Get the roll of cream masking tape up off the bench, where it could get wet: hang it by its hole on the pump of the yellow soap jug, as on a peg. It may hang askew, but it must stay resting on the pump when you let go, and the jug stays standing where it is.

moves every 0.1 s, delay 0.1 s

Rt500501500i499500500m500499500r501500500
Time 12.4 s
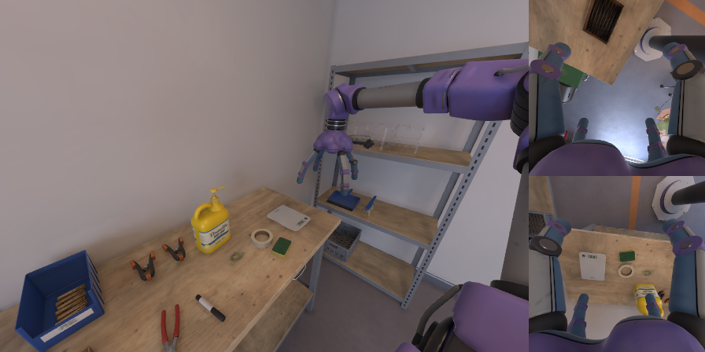C523 R560566400500600500401500484196t500390679i609500679m500609679r391500679 L382566243500600500586500552196t500610679i610500679m500390679r390500679

R494505506501499503500t500512500i488500500m500488500r512500500
R485514515503497507500
R477522524504495512500t500510500i489500500m500489500r511500500
R472527530506494515500t500506499i490500499m500490499r510500499
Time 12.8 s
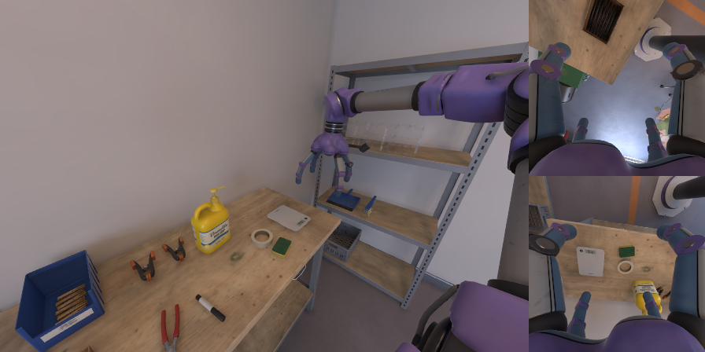C523 R554571406491600503402492480175t500402679i597500679m500597679r403500679 L382566243500600500586500552196t500610679i610500679m500390679r390500679

R470529532508494516500t500505500i489500500m500489500r511500500
R468531531508495517500t500505500i490500500m500490500r510500500
R468531530509495517500t500507500i495500500m500495500r505500500
R468531530510496517500t500508500i497500500m500497500r503500500
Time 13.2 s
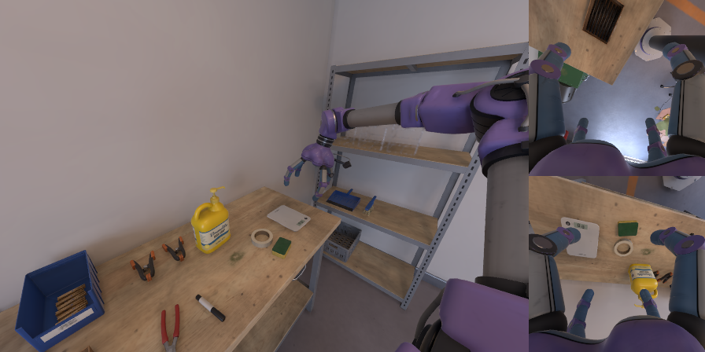C523 R542582417471595509407475472159t500408679i587500679m500587679r413500679 L382566243500600500586500552196t500610679i610500679m500390679r390500679

R468531528511497517500t500501500i493500500m500493500r507500500
R469532526511497517500t500510501i478500500m500478500r522500500
R471532522512498517500t500501500i496500500m500496500r504500500
R472532520513500517500t500502500i506500500m500506500r494500500
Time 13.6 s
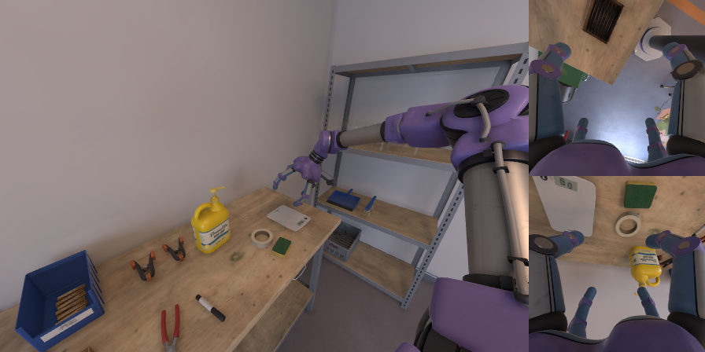C523 R526596430447582521418458461135t500418680i572500679m500572679r428500679 L382566243500600500586500552196t500610679i610500679m500390679r390500679

R475530514514501516500
R479529509514503514500
R483526504513505512500
R488523498513507509500
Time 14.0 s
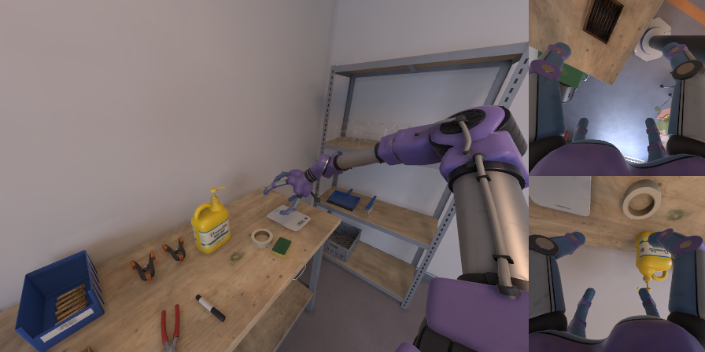C523 R516607435434565537426450455149t500415679i584500679m500584679r416500679 L382566243500600500586500552196t500610679i610500679m500390679r390500679

R492522492513508507500
R498521485513510505500
R501521479512512503500
R501517477512513502500
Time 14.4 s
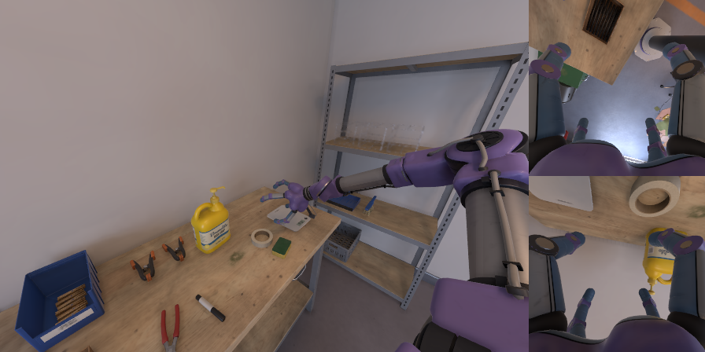C523 R515616430436553556423453456149t500415679i584500679m500584679r416500679 L382566243500600500586500552196t500610679i610500679m500390679r390500679

R501514476510513501500
R502513477508513501500
R502513477505513502500
R502512479505513503500
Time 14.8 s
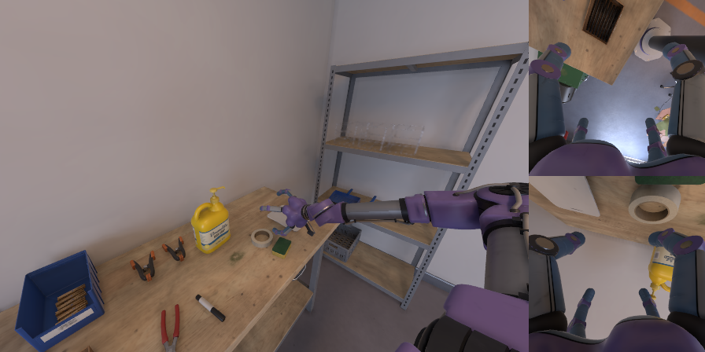C523 R516622421448544573417457466149t500415679i584500679m500584679r416500679 L382566243500600500586500552196t500610679i610500679m500390679r390500679

R502512480504513504500
R503512481503512505500
R503510484501511504500
R501508488498510502500
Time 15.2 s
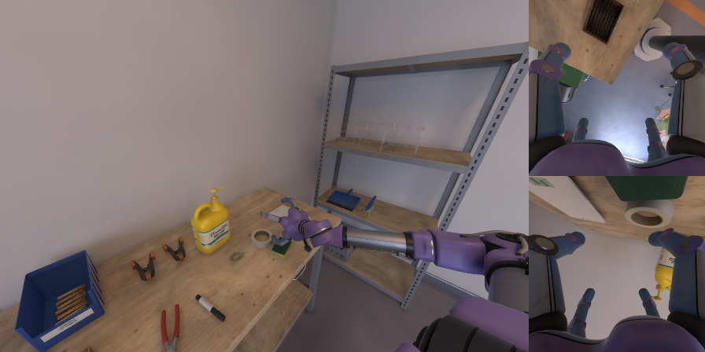C523 R518626414459538583414453479149t500415679i584500679m500584679r416500679 L382566243500600500586500552196t500610679i610500679m500390679r390500679

R498506492496509500500
R496505495494507498500
R493504501491505496500
R490503505488502495500
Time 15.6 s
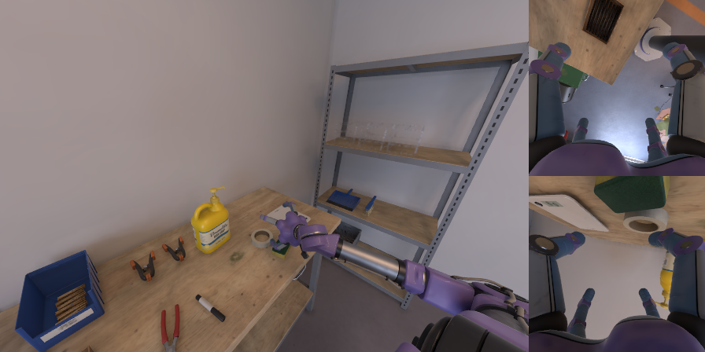C523 R517628412469547583411454493149t500415679i584500679m500584679r416500679 L382566243500600500586500552196t500610679i610500679m500390679r390500679

R486503510485500493500
R485504513484498492500
R482505514484496492500
R483506515484495491500
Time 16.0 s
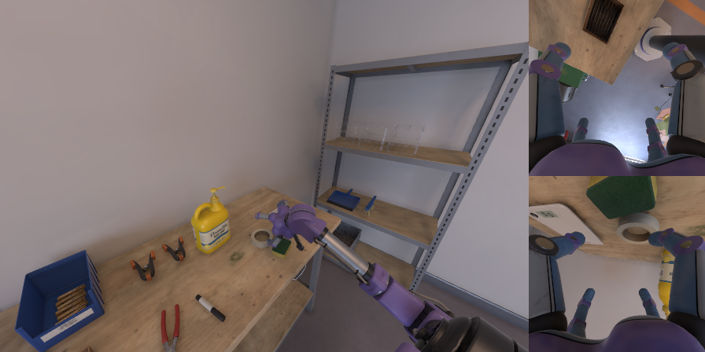C523 R510631416472567569407463499150t500415679i584500679m500584679r416500679 L382566243500600500586500552196t500610679i610500679m500390679r390500679

R484507515484494491500
R485509515485494491500
R486512513485494491500
R487514511485494490500
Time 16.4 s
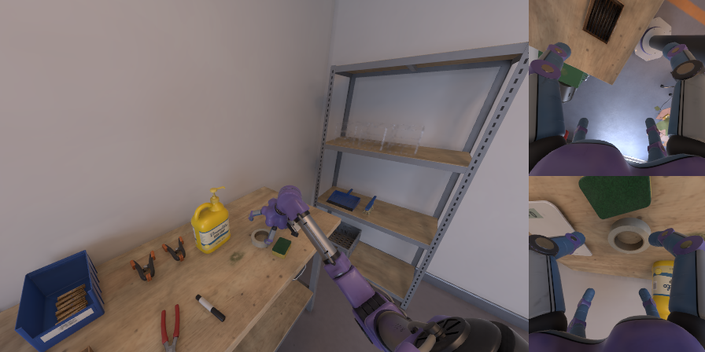C523 R504635421476584549403474496150t500415679i584500679m500584679r416500679 L382566243500600500586500552196t500610679i610500679m500390679r390500679

R488516510485494490500
R489517509485494490500
R490518508485494490500
R491518506486494490500
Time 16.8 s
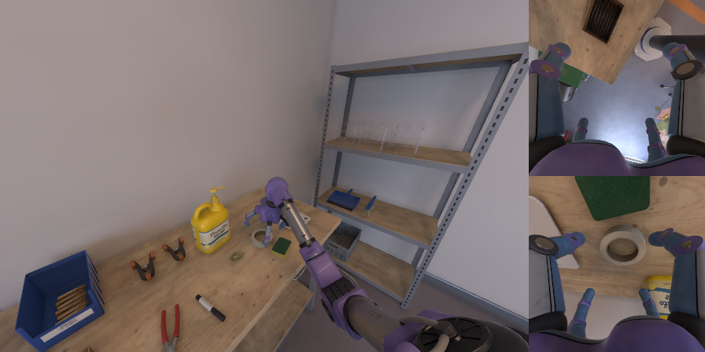C523 R500642424483594530401485492150t500415679i584500679m500584679r416500679 L382566243500600500586500552196t500610679i610500679m500390679r390500679

R493517504486494490500
R494517502486494490500
R495514501487494491500
R497511500490495493500
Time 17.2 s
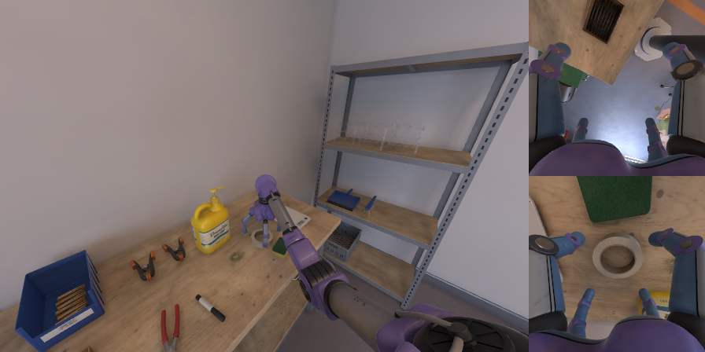C523 R497650425496600506401497483150t500415679i584500679m500584679r416500679 L382566243500600500586500552196t500610679i610500679m500390679r390500679

R499507499494497496500
hold
R500501500500500499500
R500500500
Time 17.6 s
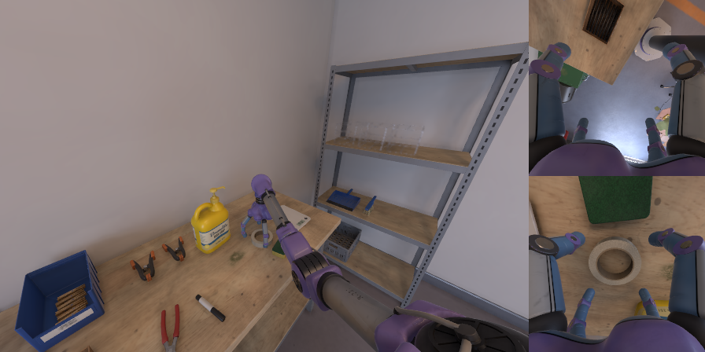C523 R497652424500600500402500481150t500415679i584500679m500584679r416500679 L382566243500600500586500552196t500610679i610500679m500390679r390500679

hold
R500502500t500511500i493500500m500493500r507500500
R500510501t500515500i489500500m500489500r511500500
R499517502i489500500m500489500r511500500
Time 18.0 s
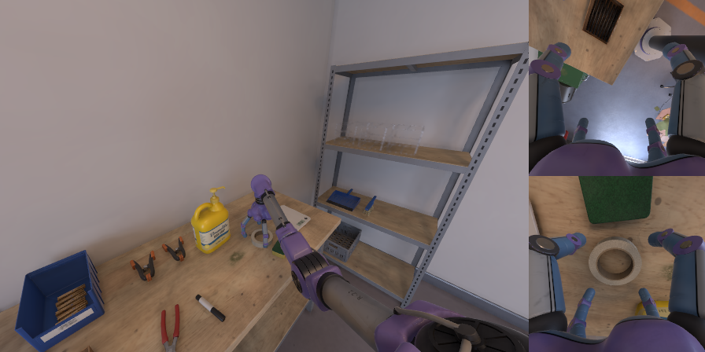C523 R497652424500600500402500481141t500421679i581500679m500581679r419500679 L382566243500600500586500552196t500610679i610500679m500390679r390500679

R499520502t500505500i489500500m500489500r511500500
R499516501i488500500m500488500r512500500
R500509501t500501500i488500500m500488500r512500500
Rt500511500i488500500m500488500r512500500
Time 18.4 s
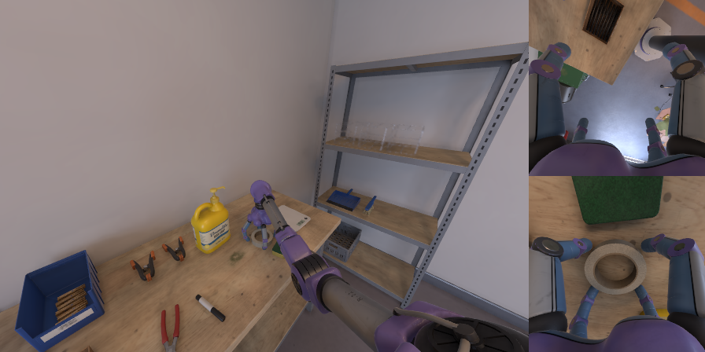C523 R496660425500600500402500481117t500429679i565500679m500565679r434500679 L382566243500600500586500552196t500610679i610500679m500390679r390500679

Rt500512500i488500500m500488500r507500500
Rt500512500i500500499m500499500r499500500
Rt500504498i492500498m500492498r509500498
Rt500511497i481500495m500480495r521499495
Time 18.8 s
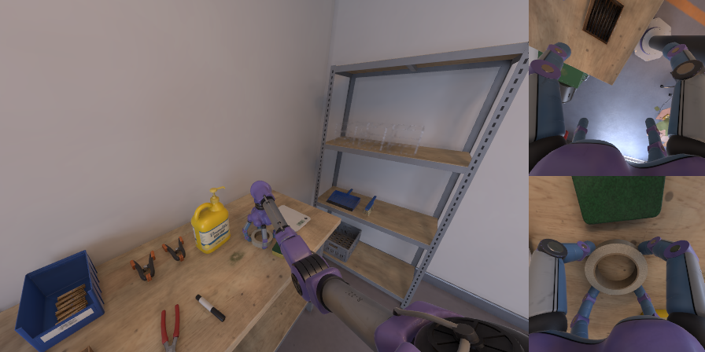C523 R497660425500600500402500481107t500437680i563501679m500563680r436500680 L382566243500600500586500552196t500610679i610500679m500390679r390500679

Rt500517495i470499492m500468491r530500492
Rt500519495i469500492m500469491r530501492
Rt500519496
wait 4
R499489500501498504500
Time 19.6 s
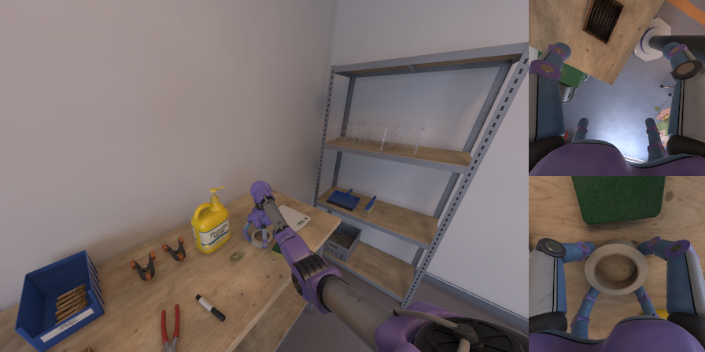C523 R497660425500600500402500481104t500437679i562500679m500560679r438500679 L382566243500600500586500552196t500610679i610500679m500390679r390500679

R497477501502495508500
R495468503502493512500
R493467504502492515500
R492469505503491516500
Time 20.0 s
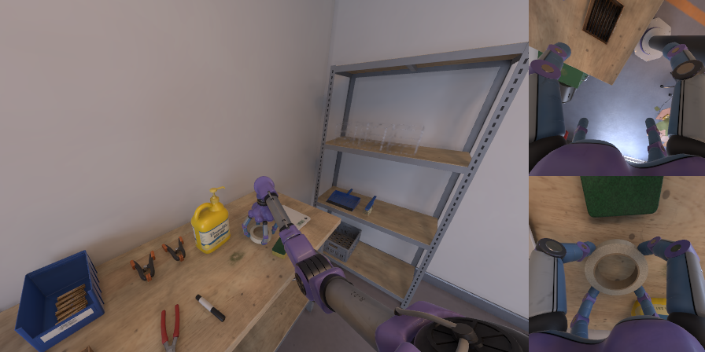C523 R494650426487599502404489473104t500437679i562500679m500560679r438500679 L382566243500600500586500552196t500610679i610500679m500390679r390500679

R491473505503491516500
R489475505503491516500m499470492r529502493
R489475506503491517500
R490475506504491517500
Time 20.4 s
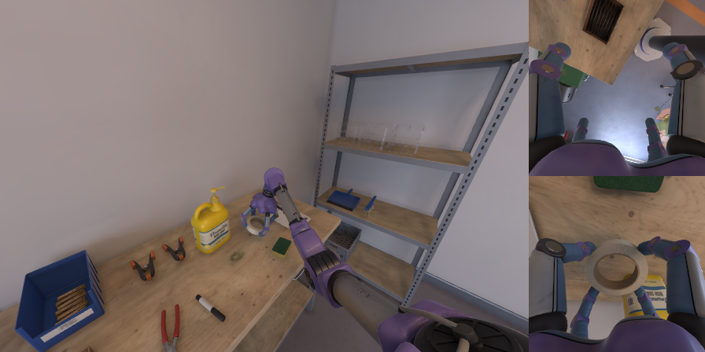C523 R489639428465594504414469460104t500437679i562500679m500560679r439500679 L382566243500600500586500552196t500610679i610500679m500390679r390500679

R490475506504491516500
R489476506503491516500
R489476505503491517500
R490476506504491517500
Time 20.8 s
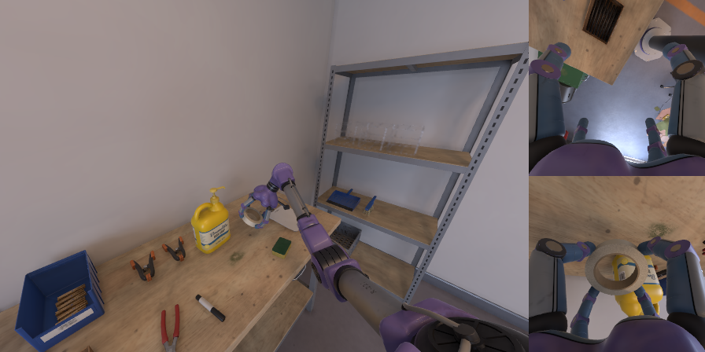C523 R484628430444583502429453447104t500437679i562500679m500560679r439500679 L382566243500600500586500552196t500610679i610500679m500390679r390500679

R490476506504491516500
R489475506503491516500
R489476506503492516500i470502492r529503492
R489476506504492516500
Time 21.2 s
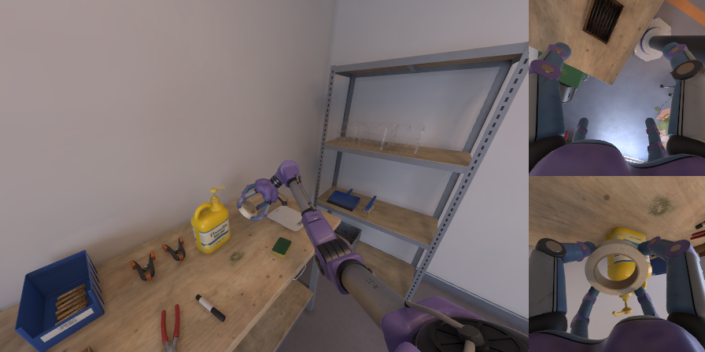C523 R479617433426568497449442437094t500441678i556500678m500554678r444501678 L382566243500600500586500552196t500610679i610500679m500390679r390500679

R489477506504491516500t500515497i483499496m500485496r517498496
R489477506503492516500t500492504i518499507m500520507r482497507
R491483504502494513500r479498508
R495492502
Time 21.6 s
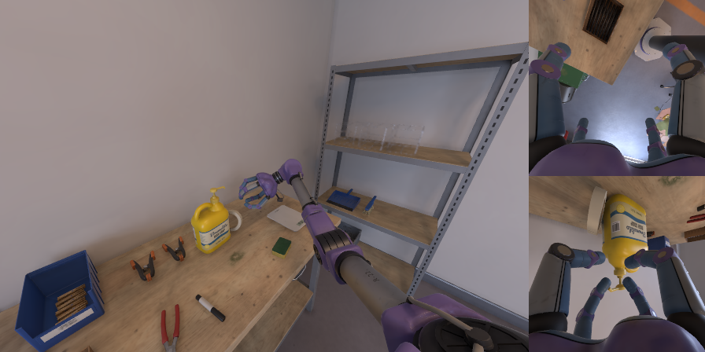C523 R474608435415552491469436429055t500458675i533500673m500533673r466501673 L382566243500600500586500552196t500610679i610500679m500390679r390500679

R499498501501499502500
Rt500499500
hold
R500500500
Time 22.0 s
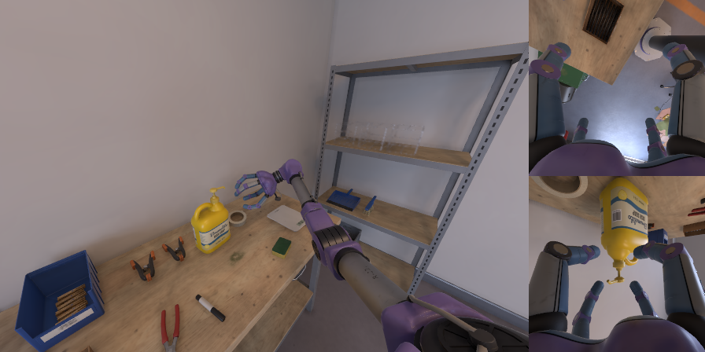C523 R473606435412547489475436427088t500446679i553500679m500553679r447500679 L382566243500600500586500552196t500610679i610500679m500390679r390500679

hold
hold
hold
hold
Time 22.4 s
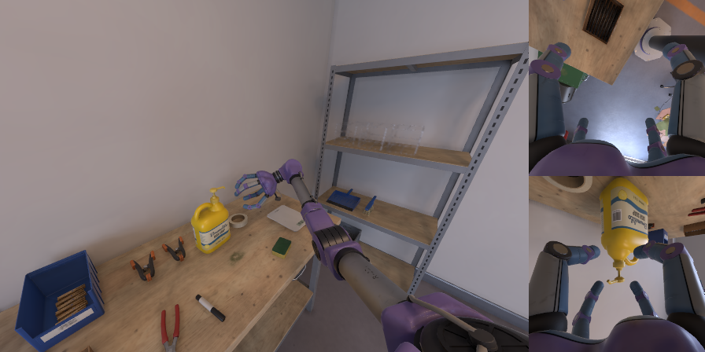C523 R473606435412547489475436427088t500446679i553500679m500553679r447500679 L382566243500600500586500552196t500610679i610500679m500390679r390500679

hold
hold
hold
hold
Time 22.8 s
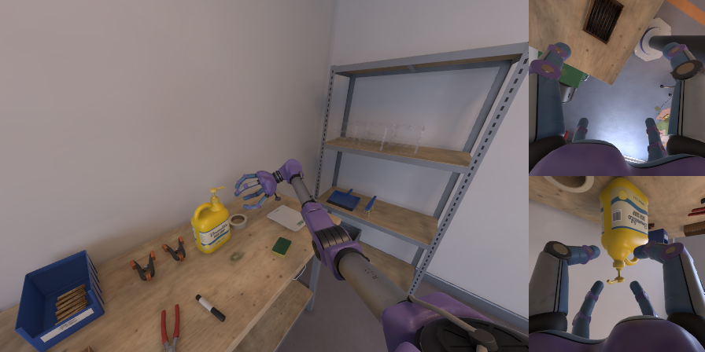C523 R473606435412547489475436427088t500446679i553500679m500553679r447500679 L382566243500600500586500552196t500610679i610500679m500390679r390500679

Rt500495500i506500500m500505500r495500500
Rt500483500i517500500m500517500r483500500
Rt500472500i528500500m500528500r472500500
Rt500466500i536500500m500536500r464500500
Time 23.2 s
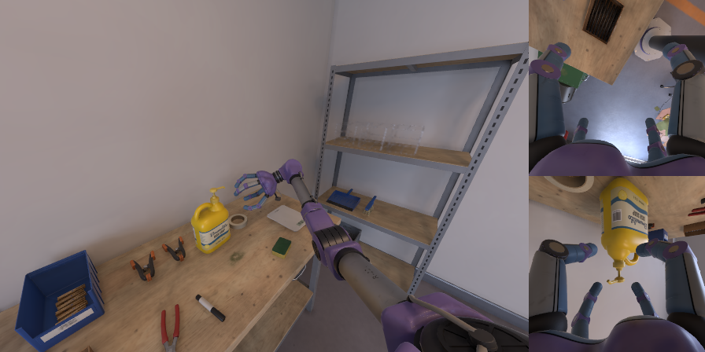C523 R473606435412547489475436427107t500436679i562500679m500562679r438500679 L382566243500600500586500552196t500610679i610500679m500390679r390500679

Rt500463500i536500500m500536500r467500500
Rt500474500i527500500m500527500r473500500
Ri517500500m500517500r482500500
Rt500494499i510500499m500509499r489500499
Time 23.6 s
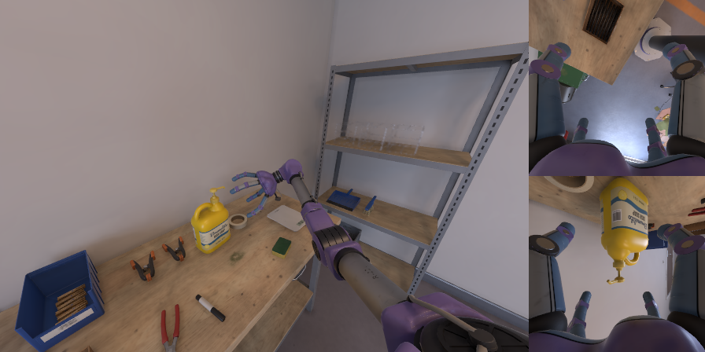C523 R473606435412547489475436427189t500395680i603500679m500603680r398500680 L382566243500600500586500552196t500610679i610500679m500390679r390500679

hold
Rt500496499
Rt500498500
R500501500
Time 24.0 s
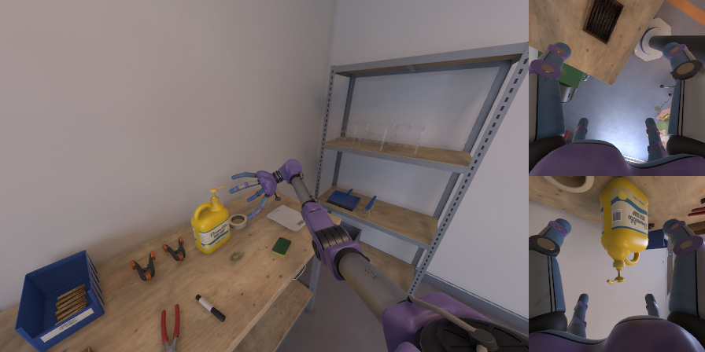C523 R473606435412547489475436427196t500389678i610500679m500609679r391500679 L382566243500600500586500552196t500610679i610500679m500390679r390500679

R501505500500500496500t500501500
R502512500501500491500t500501500
R502518501502501486500
R503523501502501483500
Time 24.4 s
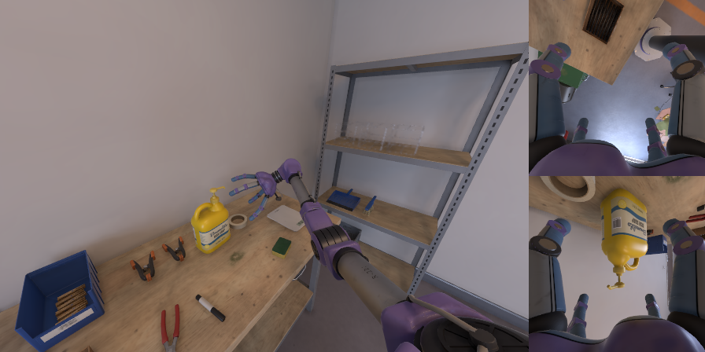C523 R474611435418556490468440427196t500390679i610500679m500609679r390500679 L382566243500600500586500552196t500610679i610500679m500390679r390500679

R504524501502501482500
R504524501502501481500
R504525501502501481500
R504525501502501481500
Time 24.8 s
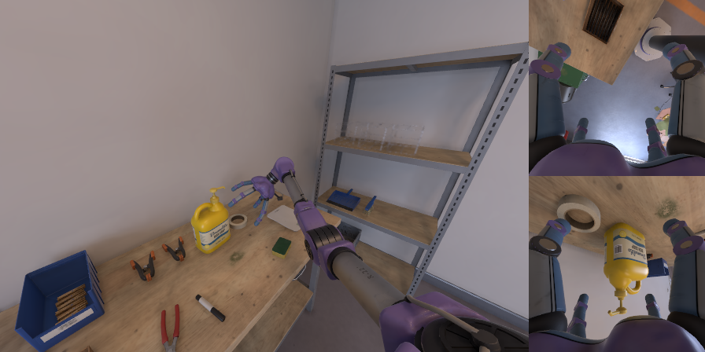C523 R476622436435576493452452426196t500390679i610500679m500609679r390500679 L382566243500600500586500552196t500610679i610500679m500390679r390500679

R503526501502501481500
R503525501503501481500
R503526500503501481500
R503526501502502481500
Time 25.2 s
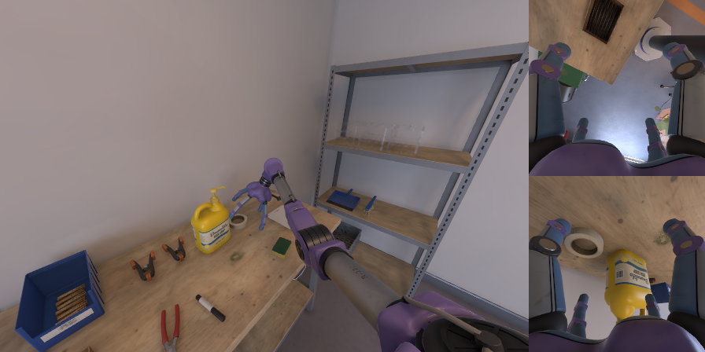C523 R479633436458591496441469426196t500390679i610500679m500609679r390500679 L382566243500600500586500552196t500610679i610500679m500390679r390500679

R503526501502502481500
R503526501503501481500
R503525500503501481500
R502524501502501482500
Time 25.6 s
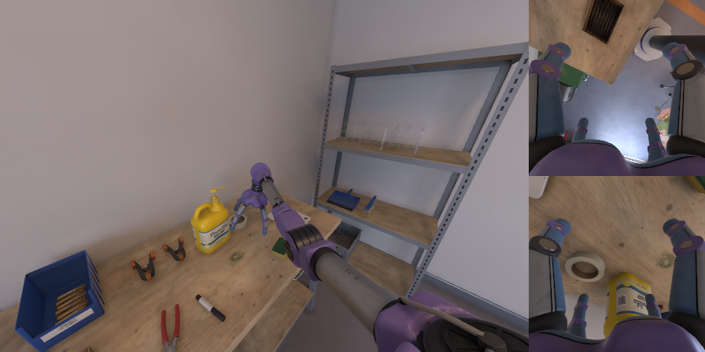C523 R481644437483599499433488426196t500390679i610500679m500609679r390500679 L382566243500600500586500552196t500610679i610500679m500390679r390500679

R502519501502501485500
R501514501502501490500
R501507500501500494500
R500503500
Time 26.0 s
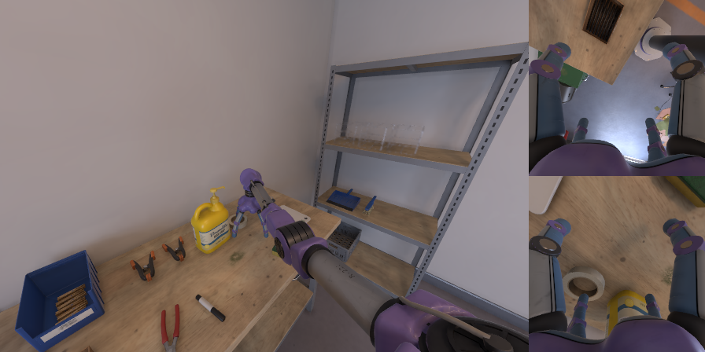C523 R482651437499600501432500427196t500390679i610500679m500609679r390500679 L382566243500600500586500552196t500610679i610500679m500390679r390500679

hold
hold
R499508501t500511500i489500500m500489500r510500500
R499517502t500512500i488500500m500488500r512500500
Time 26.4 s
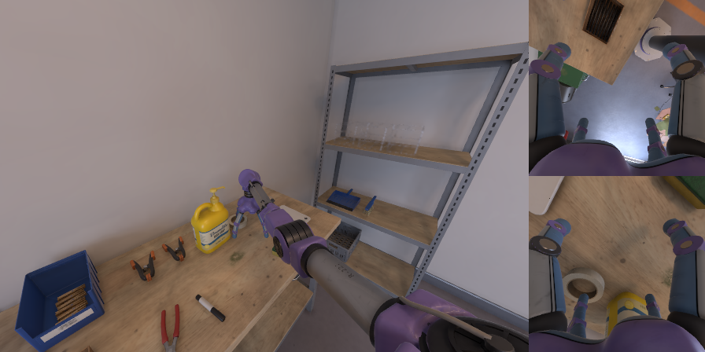C523 R482651437500600501432501427196t500390679i610500679m500609679r391500679 L382566243500600500586500552196t500610679i610500679m500390679r390500679

R500520500499501500500t500511500i488500500m500489500r511500500
R502517497499502500500t500507500i489500500m500489500r510500500
R503510490500504500500t500505500i488500500m500489500r511500500
R505504484500506500500t500505500i489500500m500489500r505500500
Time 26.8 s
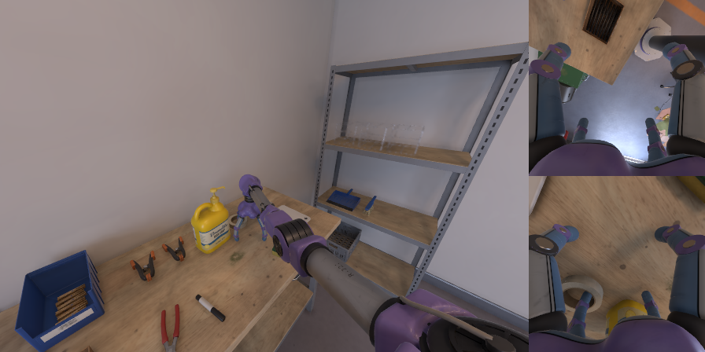C523 R483658437500600500431500428169t500405679i593500679m500593679r405500679 L382566243500600500586500552196t500610679i610500679m500390679r390500679

R506501477500507500500t500506500i496500500m500496500r496500500
R508501472500509500500t500507500i497500500m500497500
R510502468500510500500t500498500i497500500m500497500r505500500
R510501468499510500500t500502501i486500500m500487500r519500501
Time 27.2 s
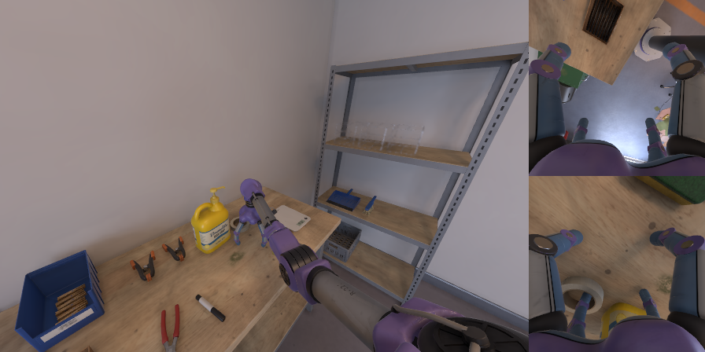C523 R486659425500600502421501438154t500412679i585500679m500585679r404500679 L382566243500600500586500552196t500610679i610500679m500390679r390500679

R512501469499508500500t500509502i476500500m500477500r530500501
R514501471499506500500t500521500i471500498m500470498r535500498
R514501474t500502499i510500500m500510500r495500499
R511500479498502500500r484500499
